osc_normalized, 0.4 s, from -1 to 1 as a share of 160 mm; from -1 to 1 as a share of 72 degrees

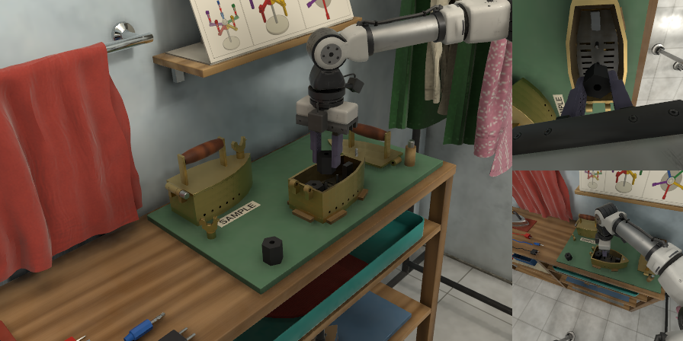R 648 328 119, 1 1 -100, -68 -73 -1, 32. Base. Camera -264 554 603, 88 -8 -47, -13 -99 -7

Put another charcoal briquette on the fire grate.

[0.000, -0.001, -0.051, 0.000, 0.000, 0.000, 1.00, 0.000, 0.000, 0.000]
